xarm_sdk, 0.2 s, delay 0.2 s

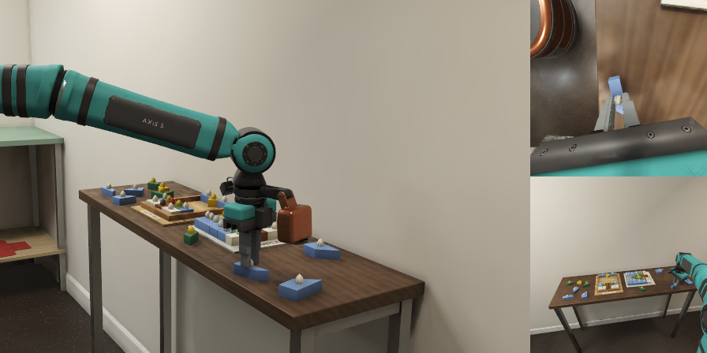R 714 -127 36, 1 0 -100, 87 50 1, 14. Camera 312 -1240 437, 35 92 -19, 93 -36 3
arm.set_servo_cartesian([714.3, -127.2, 36.2, 179.5, 0.0, 119.9])
arm.set_gripper_position(112)

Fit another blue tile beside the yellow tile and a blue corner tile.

arm.set_servo_cartesian([714.5, -125.3, 54.9, 179.6, -0.1, 120.9])
arm.set_gripper_position(52)
